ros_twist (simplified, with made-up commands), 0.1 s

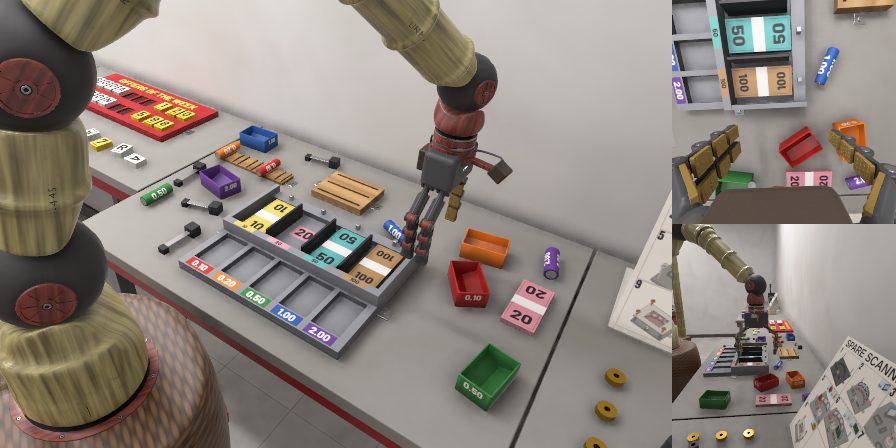R 597 -22 103, -1 1 -100, 91 41 -1, 130. Base. Camera 92 -507 630, 43 68 -60, 86 -51 4

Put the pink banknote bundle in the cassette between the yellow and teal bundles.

twist: {linear: {x: 0.169, y: -0.184, z: -0.002}, angular: {x: 0.00, y: 0.00, z: 0.00}}
gripper: {position: 0.130}
cmd_vel: {linear: {x: 0.000, y: 0.000}, angular: {z: 0.00}}
